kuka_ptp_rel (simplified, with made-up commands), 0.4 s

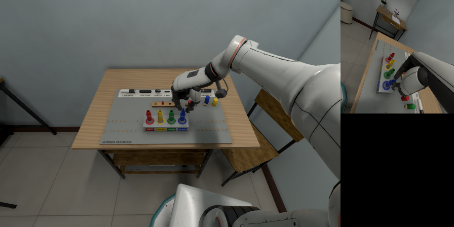R joints -14 -8 118 19 74 -106, 432 228 962, 0 1 -100, 12 99 1, 4, tips 21 48 177, 23 83 178, 9 64 90, -14 61 80, -32 59 73. Torso joints 374. Camera 14 177 1435, 61 16 -78, 26 -97 0

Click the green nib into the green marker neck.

PTP_REL {A1 -0.04, A2 1.29, A3 -2.75, A4 -0.95, A5 1.38, A6 0.61}
GRIP(3.7)
SET_middle({middle_x 0.1, middle_y -0.3, middle_z 8.7})
SET_ring({ring_x 0.2, ring_y -1.9, ring_z 7.8})
SET_little({little_x 1.1, little_y -2.0, little_z 6.4})
